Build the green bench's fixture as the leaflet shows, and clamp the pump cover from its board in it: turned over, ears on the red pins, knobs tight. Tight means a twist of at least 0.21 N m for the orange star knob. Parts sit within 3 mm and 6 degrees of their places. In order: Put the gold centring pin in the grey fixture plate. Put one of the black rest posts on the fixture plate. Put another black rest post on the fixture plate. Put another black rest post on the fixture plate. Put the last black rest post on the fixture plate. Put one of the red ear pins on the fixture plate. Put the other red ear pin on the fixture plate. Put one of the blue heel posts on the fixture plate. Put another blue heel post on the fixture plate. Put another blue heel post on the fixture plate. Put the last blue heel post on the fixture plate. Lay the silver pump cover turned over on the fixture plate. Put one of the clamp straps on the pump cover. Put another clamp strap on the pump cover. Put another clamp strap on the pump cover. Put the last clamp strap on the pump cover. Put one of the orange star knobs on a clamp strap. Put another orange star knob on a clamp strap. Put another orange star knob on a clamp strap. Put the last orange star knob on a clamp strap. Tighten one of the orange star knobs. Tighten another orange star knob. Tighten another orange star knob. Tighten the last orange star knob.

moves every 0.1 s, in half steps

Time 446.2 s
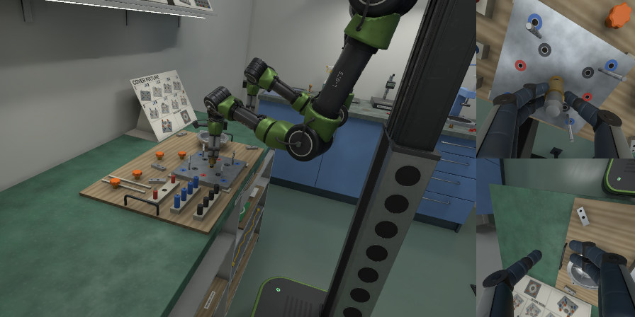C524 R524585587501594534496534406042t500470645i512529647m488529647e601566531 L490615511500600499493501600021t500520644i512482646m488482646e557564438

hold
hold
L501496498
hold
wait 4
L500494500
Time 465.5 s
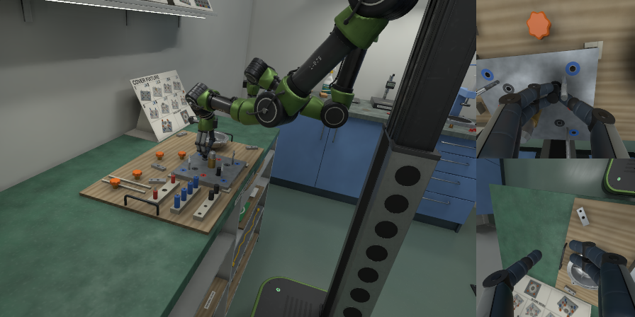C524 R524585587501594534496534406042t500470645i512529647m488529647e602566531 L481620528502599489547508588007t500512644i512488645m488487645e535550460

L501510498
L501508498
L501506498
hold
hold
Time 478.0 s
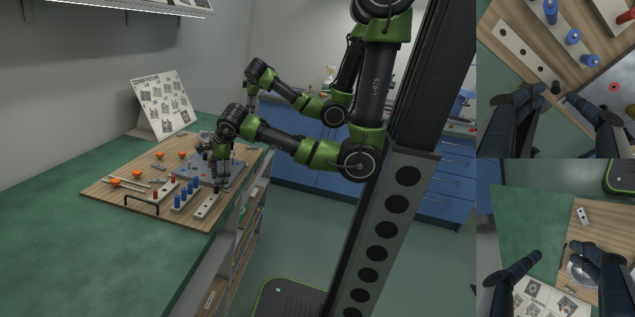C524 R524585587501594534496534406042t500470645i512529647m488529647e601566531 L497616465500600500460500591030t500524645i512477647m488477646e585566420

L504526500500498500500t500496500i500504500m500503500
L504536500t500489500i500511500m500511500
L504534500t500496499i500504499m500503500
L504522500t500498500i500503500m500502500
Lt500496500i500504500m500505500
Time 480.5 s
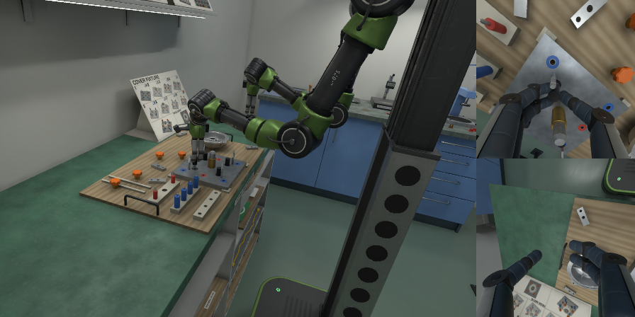C524 R524585587501594534496534406042t500470645i512529647m488529647e602566531 L474617504501600500472500596007t500513645i512487647m488490645e551563439

Lt500492497m500504498
Lt500493497
Li500509496
hold
hold
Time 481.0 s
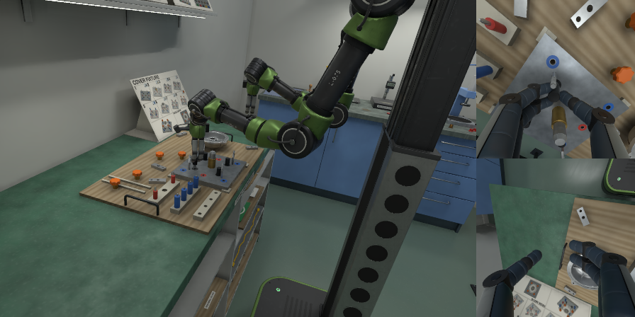C524 R524585587501594534496534406042t500470645i512529647m488529647e601566531 L474617504500600500472500596007t500513645i512487646m488490645e551563439

L502498501495500502500
L504500505486500504500t500491496i500510496m500505498
L504502505484500505500
L504506505i500511496
L502508501
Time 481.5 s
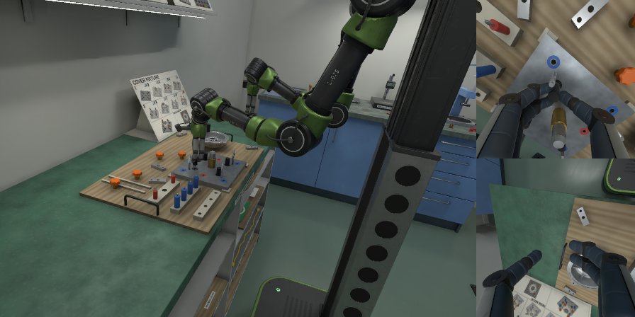C524 R524585587501594534496534406042t500470645i512529647m488529647e601566531 L474617504499600493472507596007t500513644i512487646m488490645e550562441

L503510499m500506498
L501510498
L501510498
L501510498
L501510498
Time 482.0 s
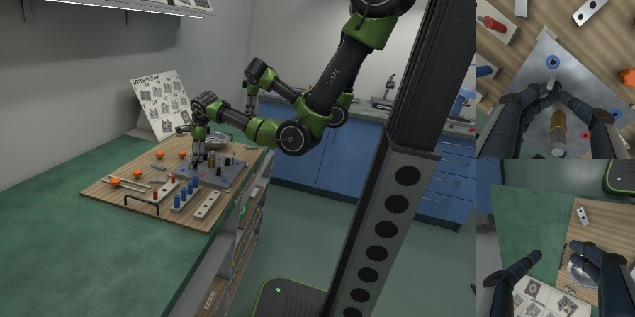C524 R524585587501594534496534406042t500470645i512529647m488529647e602566531 L474620504499600492472507596007t500513644i512487646m488490645e550562441

L501510498
L501510498
L501508498
hold
hold
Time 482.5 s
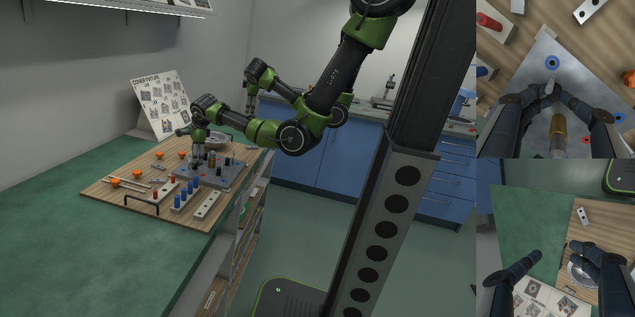C524 R524585587501594534496534406042t500470645i512529647m488529647e601566531 L474622504499600493472507596007t500513644i512487646m488490645e550562441

Lt500493498i500508497m500504499
Lt500498499i500503499m500501499
Lt500501500i500499500m500499500
Lt500502500i500498500m500498500
Lt500503500i500497500m500496500
Lt500504500i500496500m500495500
Lt500506501i500494500m500492501
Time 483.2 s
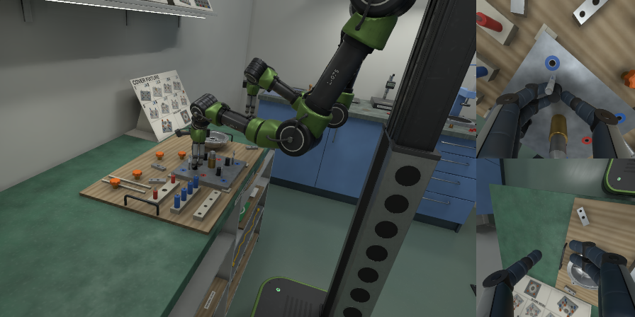C524 R524585587501594534496534406042t500470645i512529647m488529647e601566531 L474622504498600492472507596016t500517645i512483647m488486645e550562441

Lt500504501i500496500
L503498499
Lt500501500
Lt500501500
hold
L501496498
L501478498
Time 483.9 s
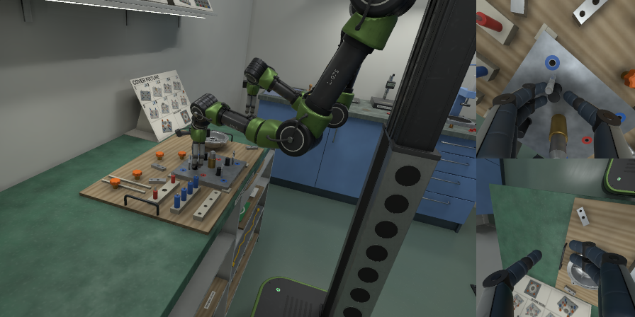C524 R524585587501594534496534406042t500470645i512529647m488529647e601566531 L474622504498600492472507596024t500521645i512480647m488480646e550562441

L500454496
L493426480502494501500
L481412455503486499500t500501500i500499500m500499501
L461428419504474500500
L446460387507464499500
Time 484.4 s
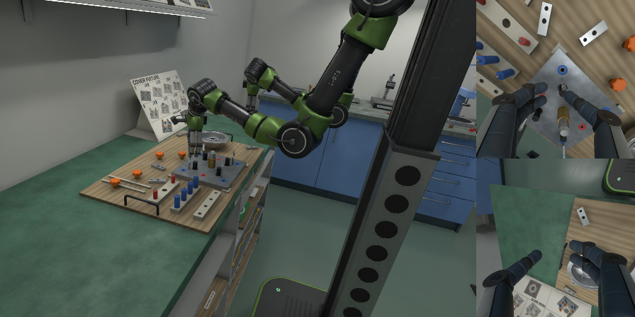C524 R524585587501594534496534406042t500470645i512529647m488529647e602566531 L470607496499600495463504593025t500522645i512479647m488479647e551562439

L439494372509460500500
L441512376509460500500
L457528405507470499500
L472534439503480499500
L489528471
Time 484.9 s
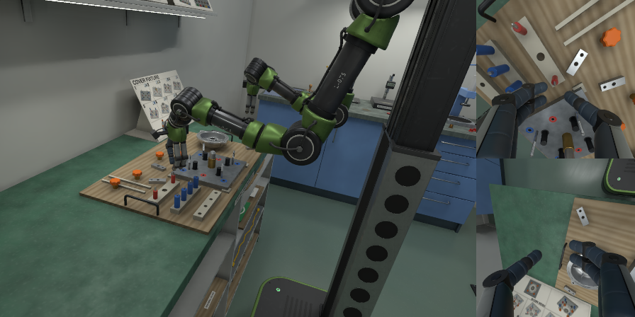C524 R524585587501594534496534406042t500470645i512529647m488529647e601566531 L460612475500600500442500582026t500522645i512479647m488479647e551563432

L495512488499496502500
L501502498
hold
hold
hold
hold
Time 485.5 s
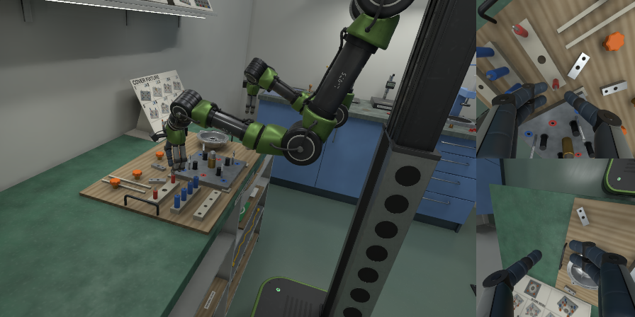C524 R524585587501594534496534406042t500470645i512529647m488529647e601566531 L459613474500600500441500581026t500522645i512479647m488479647e551564432

L502520501
L502540501t500496500i500505500m500505500
L502556501t500495500m500506500
L502554501i500505500m500506500
L503536499t500495500i500506500m500506500
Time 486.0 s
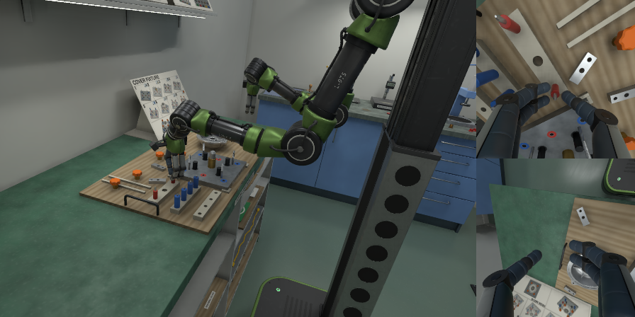C524 R524585587501594534496534406042t500470645i512529647m488529647e601566531 L459622475500600500441500581016t500517645i512484647m488485647e551564432

L503518499t500495500i500505500m500506500
Lt500495500i500506500
Lt500499499i500501499m500502499
Lt500495498i500505498m500505498
L503496499t500491496i500507497m500508497
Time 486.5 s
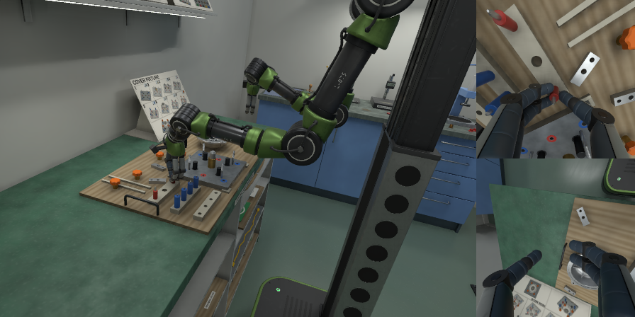C524 R524585587501594534496534406042t500470645i512529647m488529647e601566531 L459623475500600500441500581005t500512645i512489646m488490646e552564432

L503478499i500508497m500508497
L503456499t500490496i500509497m500508497
L502424501t500491497m500506498
L506402506501502498500t500492497
L523396536501510498500i500508497m500505498
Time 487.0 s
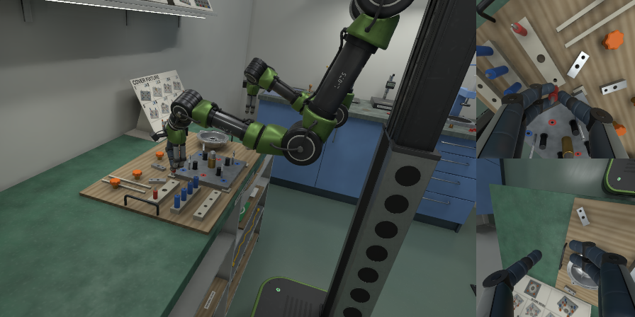C524 R524585587501594534496534406042t500470645i512529647m488529647e601566531 L460612475500600500441500581002t500510644i512490646m488493646e552564432

L546406569500520500500t500493497
L569436603500530500500
L581464621500536500500
L588486629501538498500
L589494632501538498500t500494497i500507497m500504498
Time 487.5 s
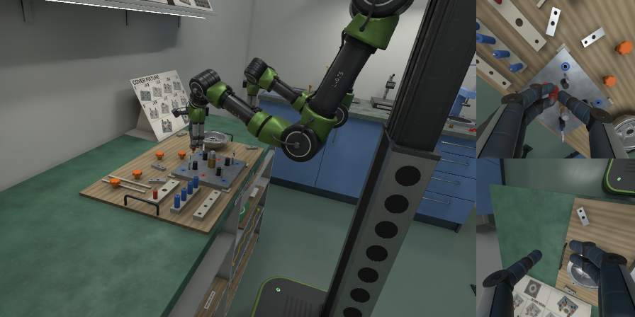C524 R524585587501594534496534406042t500470645i512529647m488529647e601566531 L475599498500600500462500593002t500510644i512490646m488493646e553563437

L588500629501538498500t500494498
L586506626500538500500
L577520616500534500500
L570536605503530499500t500493497
L555560581503524499500
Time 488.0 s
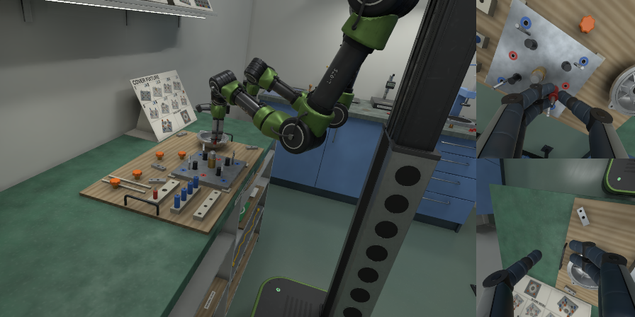C524 R524585587501594534496534406042t500470645i512529647m488529647e601566531 L491603524500600499487501599002t500511644i512490646m488493646e553562445

L541574557503518499500
L524576532
L513564514
L505540503
L503520499
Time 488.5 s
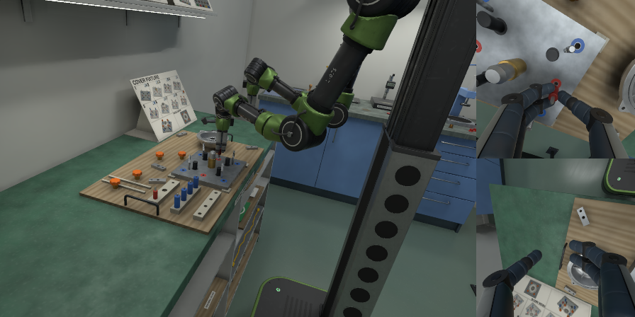C524 R524585587501594534496534406042t500470645i512529647m488529647e601566531 L496617530500600500493500600002t500510644i512490646m488493646e554561447

hold
hold
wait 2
L501498498500502500500
hold
hold
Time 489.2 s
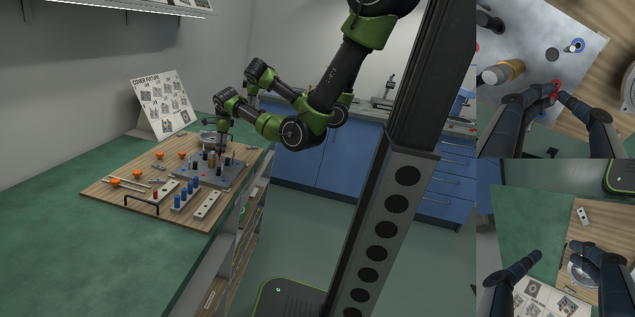C524 R524585587501594534496534406042t500470645i512529647m488529647e601566531 L496617530500600500493500600002t500510644i512490646m488493646e553561447

hold
L500498500494500499500
L497500505484500496500
L498502508481500494500
L499506506
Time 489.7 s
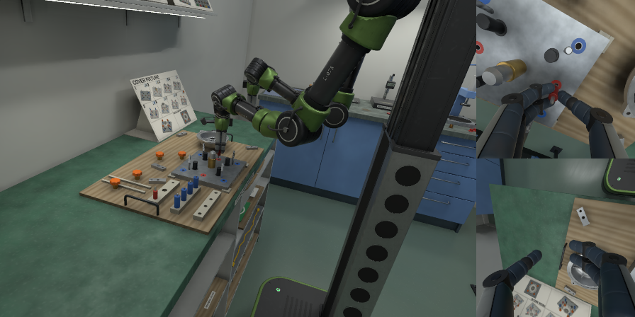C524 R524585587501594534496534406042t500470645i512529647m488529647e601566531 L495618531502600493494507600002t500510644i512490646m488493646e551560451

L502508501
L502510497
L502510497
L502512497
L501514498
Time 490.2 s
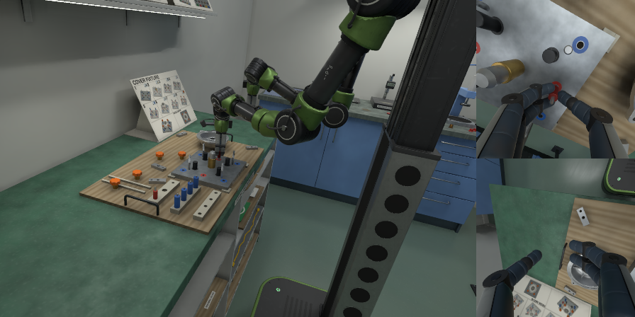C524 R524585587501594534496534406042t500470645i512529647m488529647e602566531 L495620531503600491494509599002t500510644i512490646m488493646e550559452

L500514500
L501510498i500508497m500504499
L501504498
hold
hold
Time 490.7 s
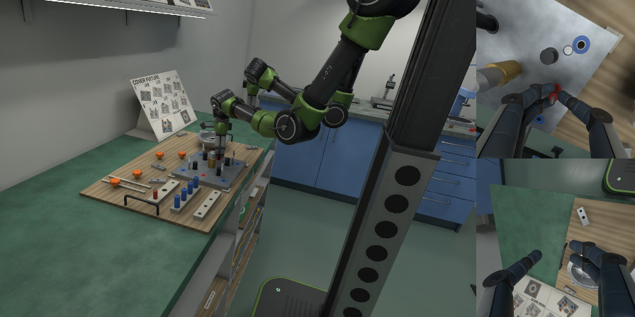C524 R524585587501594534496534406042t500470645i512529647m488529647e601566531 L495622531503600491494509599002t500510644i512490646m488493646e550559452

Lt500496499i500506498m500503499
Lt500499499i500502499m500501499
Lt500501500i500499500m500499500
Lt500502500i500498500m500498500
Lt500503500i500497500m500496500
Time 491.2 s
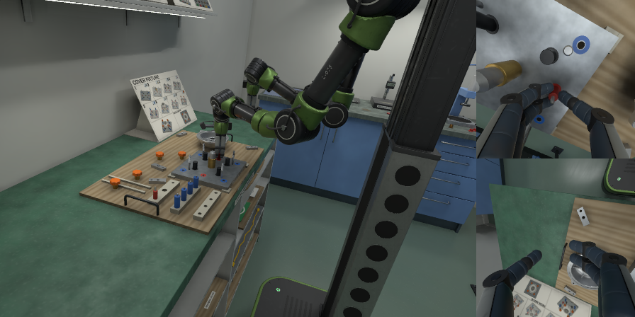C524 R524585587501594534496534406042t500470645i512529647m488529647e601566531 L495622531503600491494509599006t500513645i512488647m488491646e550559452

Lt500504500i500496500m500495500
Lt500506500i500494500m500490500
hold
Lt500503501m500495501
hold
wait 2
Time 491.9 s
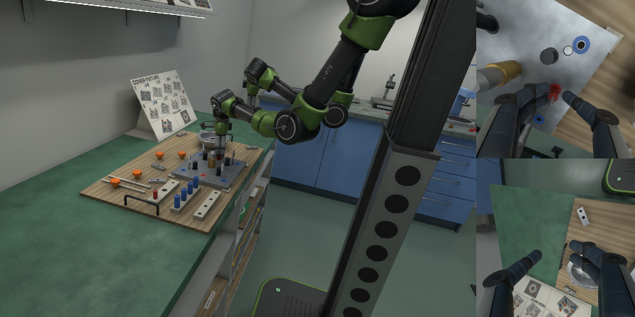C524 R524585587501594534496534406042t500470645i512529647m488529647e601566531 L495622531503600491494509599020t500519646i512482647m488482647e550559452

L501496498
L501478498
L500454496
L496422486500496500500
L487404470500492500500t500503500i500497500m500497500
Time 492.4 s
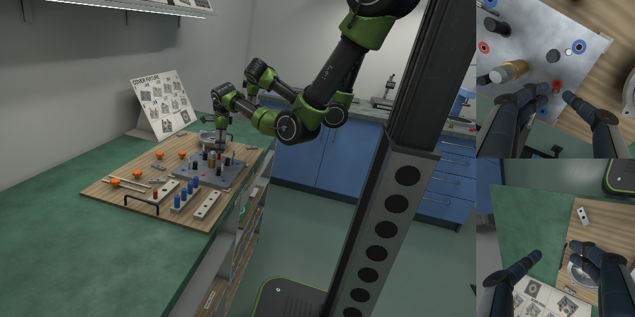C524 R524585587501594534496534406042t500470645i512529647m488529647e601566531 L494614530503600491493509599020t500519646i512482647m488482647e550559452

L468412434502482501500
L449438398501474503500t500503500
L435468370503466504500
L430486363503464504500
L429494360503464502500
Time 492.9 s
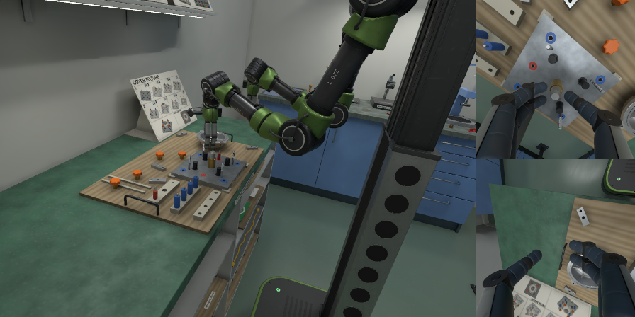C524 R524585587501594534496534406042t500470645i512529647m488529647e601566531 L483603508503600494472506596026t500522646i512479647m488479647e552562442

L428498362503464504500
L428498362503464504500
L428500362503464504500
L428498362503464504500
L430500363501464503500
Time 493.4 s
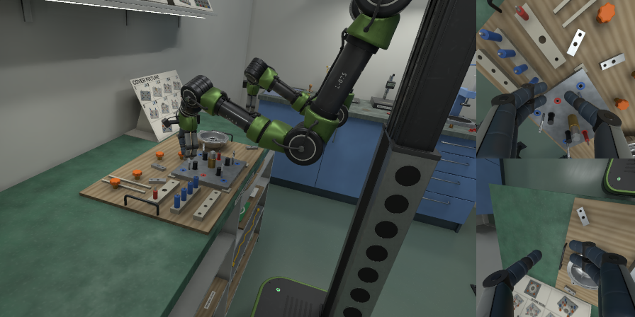C524 R524585587501594534496534406042t500470645i512529647m488529647e601566531 L467603478502600498447503585026t500522646i512479647m488479647e554564433

L432502363501464503500
L433506369501466503500
L438518376502468505500
L444530391502472505500
L460542420501478503500
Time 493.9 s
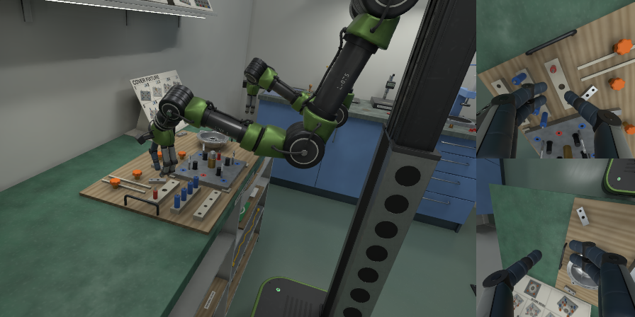C524 R524585587501594534496534406042t500470645i512529647m488529647e601566531 L454606453501600500430500571026t500522646i512479647m488479647e551564428

L476544452
L491532479499494502500
L498516495
hold
hold
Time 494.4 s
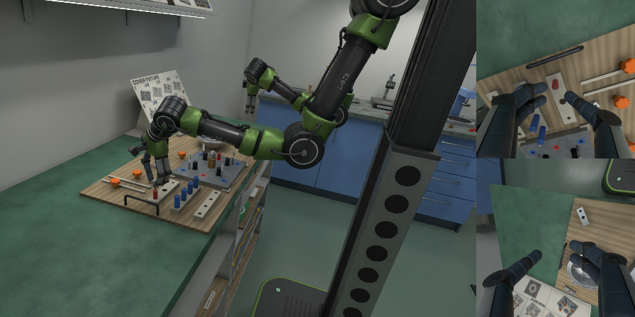C524 R524585587501594534496534406042t500470645i512529647m488529647e601566531 L451612447500600500426500567026t500522646i512479647m488479647e550563427

hold
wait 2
L503520499
L504540500t500495500i500504500m500505500
L506556501i500505500m500506500
L503554502t500495500i500505500m500506500
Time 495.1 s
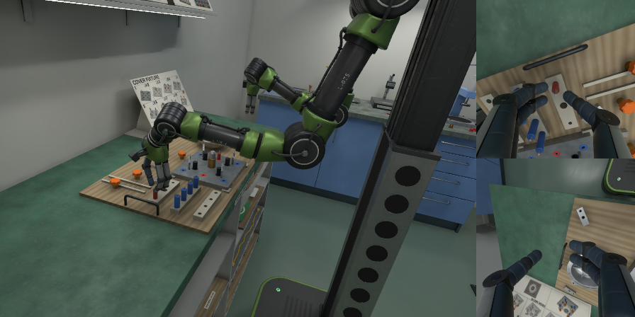C524 R524585587501594534496534406042t500470645i512529647m488529647e601566531 L451618447500600500426500567020t500519646i512481647m488482647e550564427

L503538502t500495500i500505500m500506500
Lt500495500i500505500m500506500
Lt500495500i500505500
Lt500499500i500501500m500502499
Lt500495498i500504499m500505498
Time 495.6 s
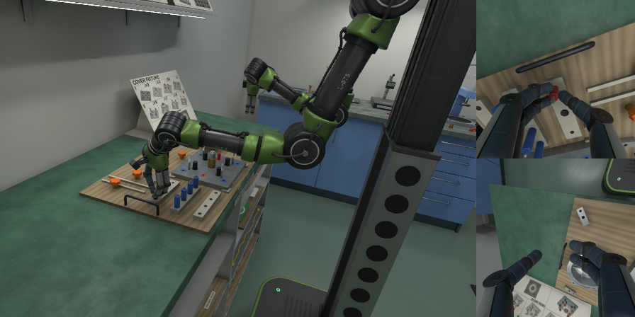C524 R524585587501594534496534406042t500470645i512529647m488529647e601566531 L451623448500600500426500567008t500513646i512487647m488489647e550564427

L501496498t500491496i500507497m500508497
L501482498t500489495i500509497m500509497
L503462502500502500500t500489496i500509497m500509497
L515444515500506500500t500491496m500507497
L528438536500512500500t500492497m500505498
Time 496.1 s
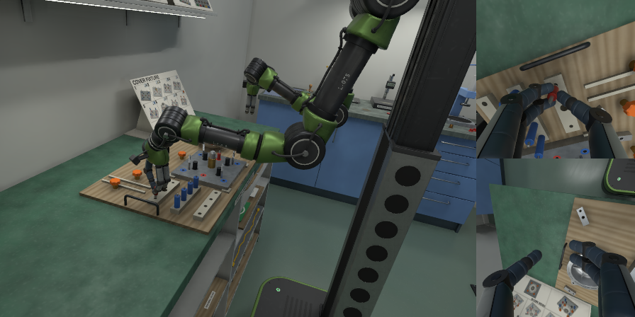C524 R524585587501594534496534406042t500470645i512529647m488529647e601566531 L451618448500600500426500568001t500509644i512489646m488494645e551564427

L550450567500520500500t500493497i500507497m500503498
L570468596500528500500t500495498m500502499
L585486614500536500500i500506497
L589494620500538500500t500496498i500507497
L586500617501538498500
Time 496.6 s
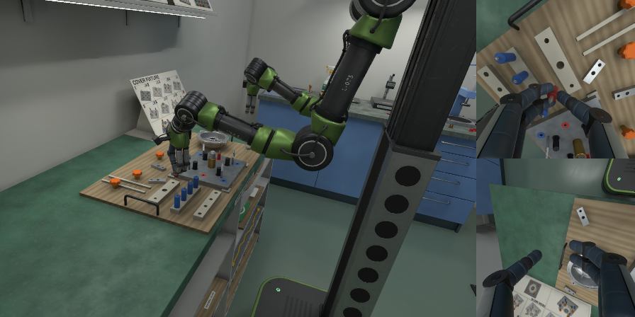C524 R524585587501594534496534406042t500470645i512529647m488529647e601566531 L465611468499600499442500581001t500509644i512488646m488494645e558565429

L584504613501536498500t500495498
L577510605501534498500t500494498i500508497
L571518595501530498500t500493498i500509497m500503499
L554528571501522498500
L536532546503514499500
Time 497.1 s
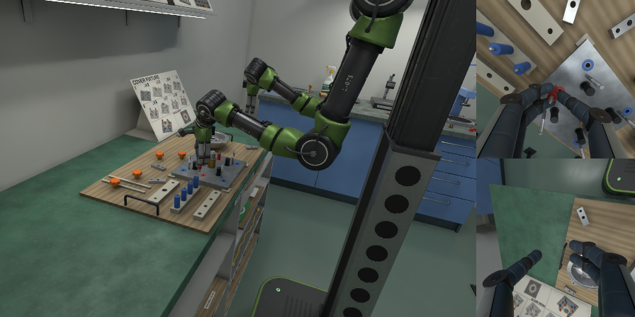C524 R524585587501594534496534406042t500470645i512529647m488529647e601566531 L480613488500600499461501592001t500509644i512489646m488494645e562566431

L518524521t500494498i500507497
Lt500498499i500504498m500501500
Lt500499499m500500501
Lt500499500i500504499m500499501
Lt500499500i500503499m500499500
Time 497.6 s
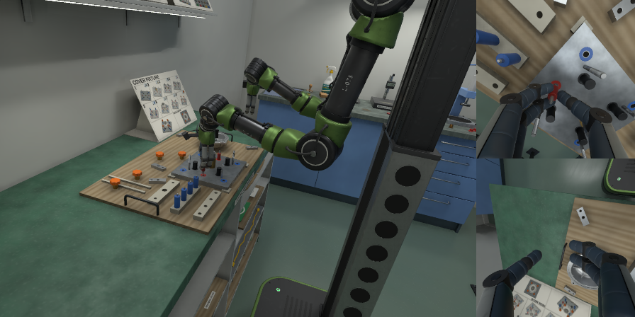C524 R524585587501594534496534406042t500470645i512529647m488529647e601566531 L483617493500600500465500594002t500510645i512488646m488493646e563566431

Li500504499
Li500503499
hold
hold
L503498504495500497500
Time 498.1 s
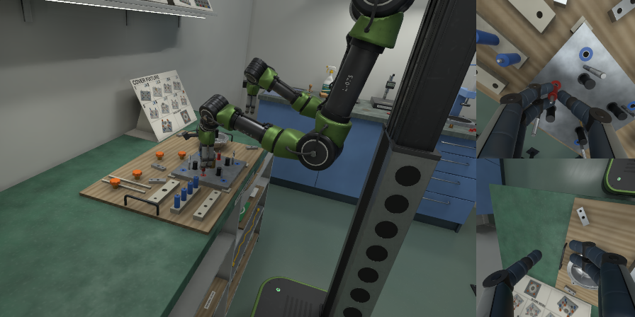C524 R524585587501594534496534406042t500470645i512529647m488529647e601566531 L483617493500600500465500594003t500510645i512488647m488493646e563566431

L502500508485500494500
L501502510482500492500
L501506507
L501508503
L503510499
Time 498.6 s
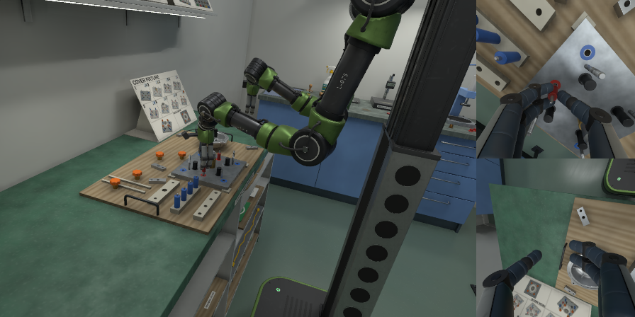C524 R524585587501594534496534406042t500470645i512529647m488529647e601566531 L483618494504600492466509593003t500510645i512488647m488493646e559565434

L503510499
L503510499
L501510498
L501510498
L501510498
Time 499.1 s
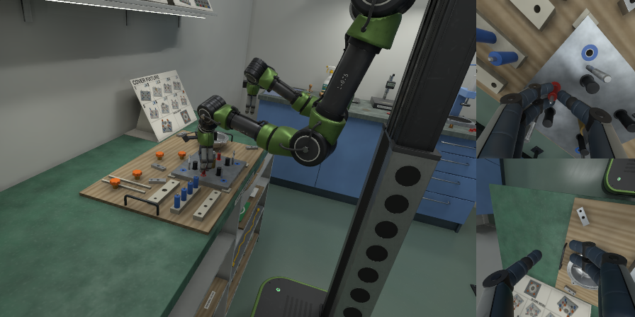C524 R524585587501594534496534406042t500470645i512529647m488529647e601566531 L483621494504600492466509593003t500510645i512488647m488493646e559565434

L503510499
L503508499
hold
hold
hold
Lt500499500
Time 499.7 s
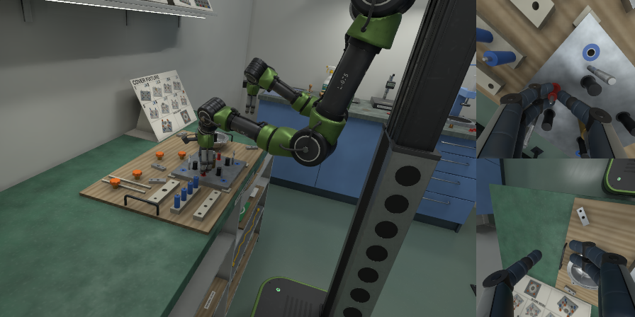C524 R524585587501594534496534406042t500470645i512529647m488529647e601566531 L483622494504600492466509593003t500510645i512488647m488493646e559565434

Li500501500
Lt500501500i500499500
Lt500502500i500498500m500497500
Lt500504500i500496500m500496500
Lt500505500i500495500m500494500
Lt500506500i500493500m500489501
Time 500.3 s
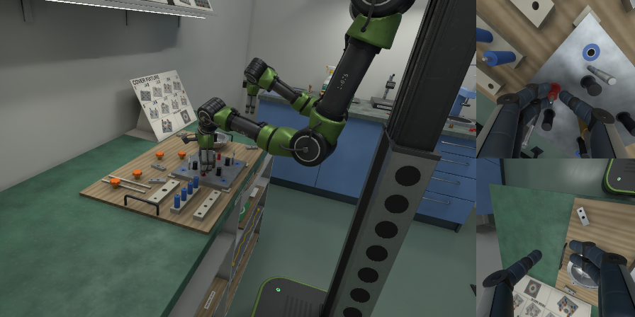C524 R524585587501594534496534406042t500470645i512529647m488529647e601566531 L483622494504600492466509593010t500514645i512484647m488490646e559565434

Lt500505500i500496500m500491501
Li500499500m500495501
hold
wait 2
L501494498
L501476498
